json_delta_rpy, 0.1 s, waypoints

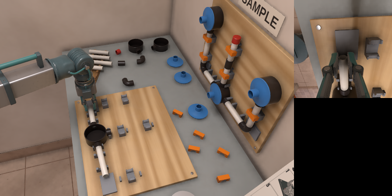R 668 271 894, 0 2 -100, 100 0 0, 18. Base. Camera 681 -455 1662, 20 66 -72, 96 -28 1

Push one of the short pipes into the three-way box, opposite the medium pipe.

{"arm": {"position": {"x": -0.5, "y": -10.2, "z": -0.4}, "rotation": {"roll": -0.8, "pitch": -0.5, "yaw": 0.2}, "grip": 0.09}, "base": {"forward": -0.9, "left": 0.0, "turn_left": -0.1}}
